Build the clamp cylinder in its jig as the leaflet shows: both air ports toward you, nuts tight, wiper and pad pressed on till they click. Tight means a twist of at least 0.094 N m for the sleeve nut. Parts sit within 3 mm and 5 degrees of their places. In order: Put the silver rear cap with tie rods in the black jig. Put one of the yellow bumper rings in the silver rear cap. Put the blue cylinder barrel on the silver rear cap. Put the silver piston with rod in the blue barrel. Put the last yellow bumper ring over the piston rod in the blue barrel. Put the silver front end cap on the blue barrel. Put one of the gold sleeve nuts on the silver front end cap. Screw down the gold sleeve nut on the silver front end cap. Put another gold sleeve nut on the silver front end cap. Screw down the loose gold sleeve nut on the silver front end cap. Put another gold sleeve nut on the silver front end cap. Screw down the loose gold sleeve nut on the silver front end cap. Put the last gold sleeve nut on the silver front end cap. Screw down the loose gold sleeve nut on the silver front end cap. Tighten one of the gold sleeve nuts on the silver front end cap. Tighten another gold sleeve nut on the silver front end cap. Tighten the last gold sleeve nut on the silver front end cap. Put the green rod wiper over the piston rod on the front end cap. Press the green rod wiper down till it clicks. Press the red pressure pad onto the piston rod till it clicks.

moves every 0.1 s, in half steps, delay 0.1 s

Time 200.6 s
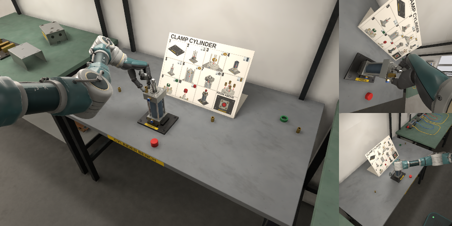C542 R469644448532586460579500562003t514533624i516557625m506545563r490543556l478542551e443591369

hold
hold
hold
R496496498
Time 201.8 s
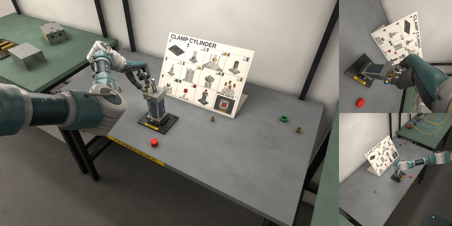C542 R468643448548586480539500592006t516532625i516560626m506545563r489543556l478542551e457596354

R496502488498392500500t499497499i499503499e594480408
R498502488498394502500e587462421
R498502492500404502500t500499500i500502500m500500502r500499501l500499501e573452439
R500500494502414502500m500501504r500499502
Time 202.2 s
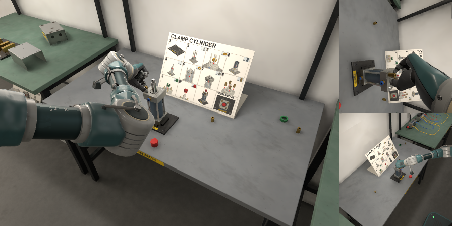C542 R468643447551585512476501597010t515530624i515563625m506545563r489543556l478542551e471593341

R498500494500424502500m500499505r500498506l501498505
R502498494500436502500m500498507r500499504l501499503
R504498496500446502500r500499506l501499506
R504498496500450502500m500501503r500499505
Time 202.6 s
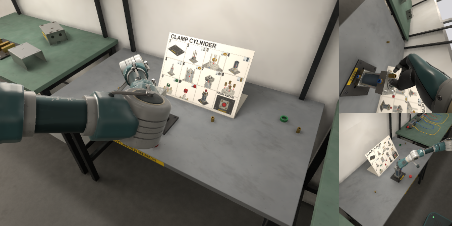C542 R468644447539585535433500574009t515530624i516564625m507544570r490541561l478540555e481581336

R504498498500450502500m500500502l501499504
R502498498500444500500m500500502
R500498498500438500500r500500501e472540520
R500498498500438502500m500500502
